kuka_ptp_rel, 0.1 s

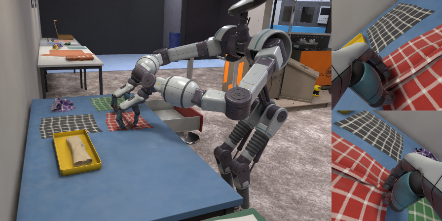R joints 95 41 -82 98 39 -71 68, 821 -141 869, 1 -2 -100, 100 -8 1, 0, tips 22 50 150, 29 71 153, 5 71 153. L joints 87 34 -68 94 37 -72 53, 837 83 871, 0 1 -100, -100 7 0, 35, tips 21 -27 154, 29 -83 155, 6 -81 154. Torso joints 452. Base. Camera 1196 1431 1433, -37 -87 -33, -93 38 4

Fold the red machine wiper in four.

R: GRIP(0.0)
R: SET_thumb({thumb_x -0.4, thumb_y 1.6, thumb_z -0.7})
R: SET_index({index_x 0.2, index_y -1.3, index_z 0.3})
L: GRIP(23.8)
L: SET_thumb({thumb_x -1.0, thumb_y -2.6, thumb_z 0.1})
L: SET_index({index_x 0.0, index_y 1.7, index_z 0.0})
L: SET_middle({middle_x 0.0, middle_y 1.6, middle_z 0.0})
